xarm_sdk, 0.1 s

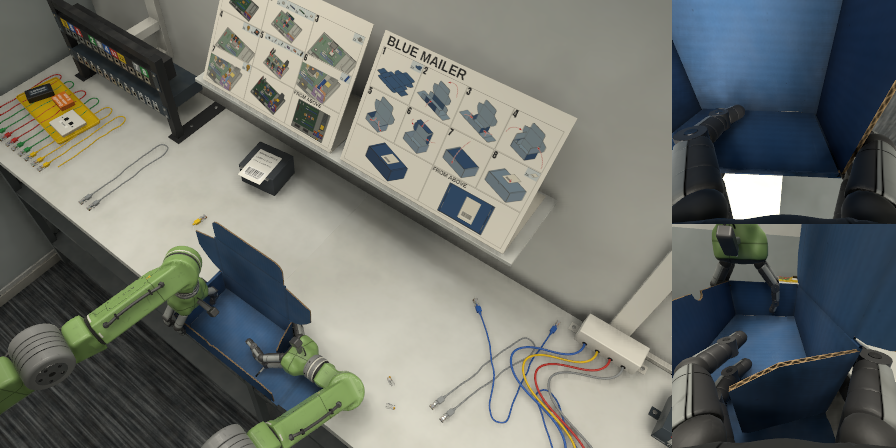R 591 -105 882, 15 98 -16, 99 -14 8, 81, tips 18 -49 147, 18 48 146, -18 49 146, -18 -48 146. L 537 86 880, 3 17 -99, -100 9 -2, 88, tips 18 52 146, 18 -52 146, -18 -51 147, -18 51 147. Base. Camera 154 -579 2168, 50 32 -81, 53 -85 0
right.set_servo_cartesian([591.5, -104.7, 881.8, 153.7, -79.5, 107.9])
right.set_gripper_position(545)
right.move_thumb(18.5, -48.9, 146.6)
right.move_index(18.4, 48.0, 146.4)
right.move_middle(-18.4, 49.1, 146.1)
right.move_ring(-18.4, -48.4, 146.5)
left.set_servo_cartesian([537.2, 85.7, 879.8, -179.0, 9.6, -94.7])
left.set_gripper_position(592)
left.move_thumb(18.2, 52.2, 146.4)
left.move_index(18.4, -51.7, 146.4)
left.move_middle(-18.4, -51.1, 146.6)
left.move_ring(-18.4, 51.1, 147.1)
base.move(0.0, 0.0, 0.0)

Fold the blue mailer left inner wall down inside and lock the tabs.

right.set_servo_cartesian([588.9, -102.7, 867.8, 147.5, -77.7, 114.3])
right.set_gripper_position(516)
right.move_thumb(18.9, -48.8, 146.6)
right.move_index(18.4, 43.8, 146.5)
right.move_middle(-18.4, 49.0, 146.0)
right.move_ring(-18.4, -45.4, 147.0)
left.set_servo_cartesian([542.0, 84.9, 909.0, -180.2, 2.1, -95.5])
left.set_gripper_position(662)
left.move_thumb(18.2, 61.4, 147.5)
left.move_index(18.4, -61.7, 147.4)
left.move_middle(-18.4, -60.6, 147.6)
left.move_ring(-18.4, 62.1, 147.1)
base.move(0.1, 0.0, 0.0)
